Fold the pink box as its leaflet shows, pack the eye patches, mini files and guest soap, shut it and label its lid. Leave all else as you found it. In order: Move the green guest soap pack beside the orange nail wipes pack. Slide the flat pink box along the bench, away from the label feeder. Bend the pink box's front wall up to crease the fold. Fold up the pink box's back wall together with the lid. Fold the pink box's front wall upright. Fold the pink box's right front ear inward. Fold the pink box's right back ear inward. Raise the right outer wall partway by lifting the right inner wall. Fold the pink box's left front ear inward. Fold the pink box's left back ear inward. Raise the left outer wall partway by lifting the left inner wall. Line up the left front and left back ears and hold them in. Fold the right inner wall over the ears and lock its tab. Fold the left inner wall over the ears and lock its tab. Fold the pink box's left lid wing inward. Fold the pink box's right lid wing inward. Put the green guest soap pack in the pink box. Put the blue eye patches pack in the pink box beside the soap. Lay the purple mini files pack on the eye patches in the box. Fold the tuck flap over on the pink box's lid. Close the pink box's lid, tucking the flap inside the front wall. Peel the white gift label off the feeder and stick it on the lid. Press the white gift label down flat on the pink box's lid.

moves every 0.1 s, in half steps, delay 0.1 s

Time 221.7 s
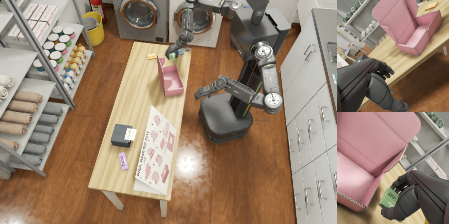C559 R510834558500600500401500485037t513513604i518563605m503563605r490563602l477560592e545771637 L556832474500600500600500491066t513500605i518422605m503422605r490421602l477420590e638777423

R491540376500484498500e462514385
R455542390e473524389
R453530425498496500500e485522421
R469514459e493510457
L503500504
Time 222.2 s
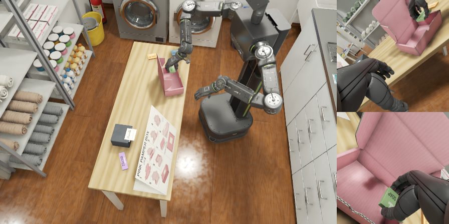C559 R508842536501600501403501477037t513513604i518563605m503563605r490563602l477560592e538774615 L556831473500600500600501491066t513500605i518422605m503422605r490421602l477420590e638776423

hold
hold
hold
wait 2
R499498504
R499500504 L501498504
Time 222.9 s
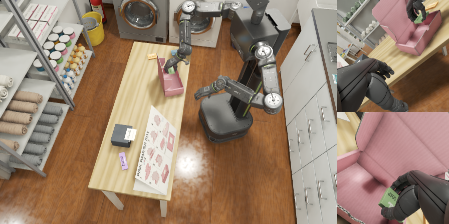C559 R507842535500600500403500476037t513513604i518563605m503563605r490563602l477560592e537774613 L556832473500600500600501491066t513500605i518422605m503422605r490421602l477420590e638776423

hold
hold
R500498502
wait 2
R498528500
R494556499t500514498r500497499
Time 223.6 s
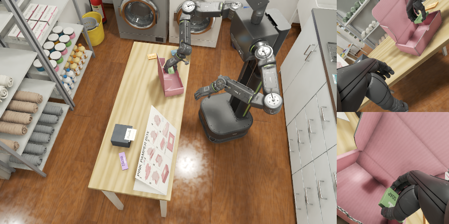C559 R506842535500600500403500476037t513513604i518563605m503563605r490563602l477560592e537774613 L556832473500600500600501490066t513500605i518422605m503422605r490421602l477420590e638776423

R492576499
R490578500
R494566501
R498550502e504526487
R500536502e502516489
